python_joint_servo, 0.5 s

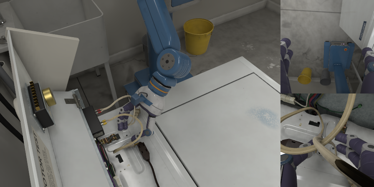R joints 123 16 58 122 61 -5, 681 -522 40, 8 -67 -73, -95 -28 16, 32, tips 0 -25 146, 12 24 147, -12 24 147. L joints 133 0 36 0 -95 90, 667 225 200, 0 0 -100, 0 -100 0, 126, tips 0 75 145, 12 -74 147, -12 -74 147. Torso joints 641. Camera 1080 -624 628, -64 24 -73, 43 90 -9
right.servo_j([2.153, 0.272, 1.005, 2.136, 1.063, -0.095])
right.gripper.move(0.032)
right.move_thumb(0.000, -0.025, 0.146)
right.move_index(0.012, 0.024, 0.147)
right.move_middle(-0.012, 0.024, 0.147)
left.servo_j([2.313, -0.002, 0.632, -0.003, -1.658, 1.572])
left.gripper.move(0.126)
left.move_thumb(0.000, 0.075, 0.145)
left.move_index(0.012, -0.074, 0.147)
left.move_middle(-0.012, -0.074, 0.147)
torso.move(0.641)

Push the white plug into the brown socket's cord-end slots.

right.servo_j([2.027, 0.289, 0.774, 2.240, 1.097, -0.244])
right.gripper.move(0.033)
right.move_thumb(0.000, -0.026, 0.146)
right.move_middle(-0.012, 0.025, 0.147)
left.servo_j([2.314, -0.002, 0.635, -0.003, -1.658, 1.572])
